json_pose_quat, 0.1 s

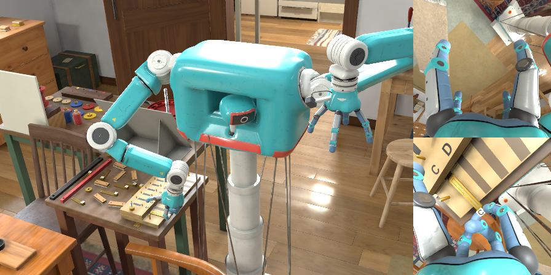R 177 -229 33, -1 -28 -96, 0 96 -28, 67, tips 0 -97 106, 11 0 123, 0 -17 79, -11 0 123. L 270 379 559, 0 0 -100, 1 -100 0, 126, tips 0 73 123, 73 0 123, 0 -73 123, -73 0 123. Base. Camera 1318 573 1162, -76 -41 -50, -45 89 -6
{"right": {"position": [0.177, -0.229, 0.033], "rotation": [0.003, 0.001, -0.990, 0.139], "gripper": 0.067, "thumb": [0.000, -0.097, 0.106], "index": [0.011, 0.000, 0.123], "middle": [0.000, -0.017, 0.079], "ring": [-0.011, 0.000, 0.123]}, "left": {"position": [0.270, 0.379, 0.559], "rotation": [0.002, -1.000, -0.003, -0.002], "gripper": 0.126, "thumb": [0.000, 0.073, 0.123], "index": [0.073, 0.000, 0.123], "middle": [0.000, -0.073, 0.123], "ring": [-0.073, 0.000, 0.123]}, "base": [0.000, 0.000, 0.000]}

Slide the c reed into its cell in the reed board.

{"right": {"position": [0.177, -0.240, 0.033], "rotation": [0.003, 0.001, -0.991, 0.133], "thumb": [0.000, -0.098, 0.105], "index": [-0.005, 0.000, 0.114], "ring": [0.005, 0.000, 0.114]}}
